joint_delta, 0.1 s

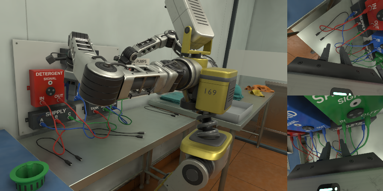R joints 123 10 -117 99 90 -50 95, 488 50 244, 47 23 -85, 0 -97 -26, 30. L joints 114 92 -95 122 -84 89 -109, 365 374 262, 29 -9 -95, 60 -76 26, 31. Torso joints 378. Base. Camera -264 831 460, 54 -81 -24, -82 -57 8

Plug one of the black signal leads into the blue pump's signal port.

R538635489628528510419500 L491456492531488520797500 B500500500
